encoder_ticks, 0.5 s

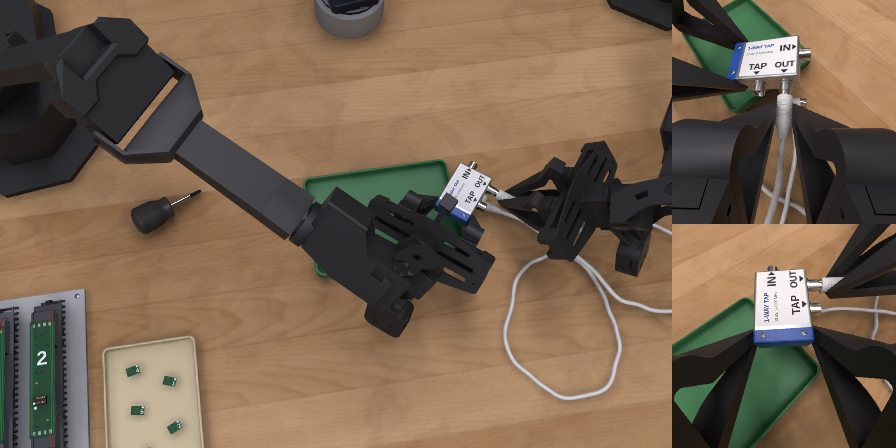R joints 43 48 62 52 75 73, 363 20 53, -48 59 -65, 75 66 5, 44. L joints 34 33 85 47 74 55, 369 94 59, -44 -54 -71, -68 72 -13, 12. Camera 647 -209 863, -36 11 -93, 28 96 0
2534,2591,2750,2635,2898,2884,44,2430,2428,3013,2580,2890,2674,12

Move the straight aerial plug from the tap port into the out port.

2534,2591,2750,2635,2898,2883,40,2444,2472,2921,2522,2983,2808,7
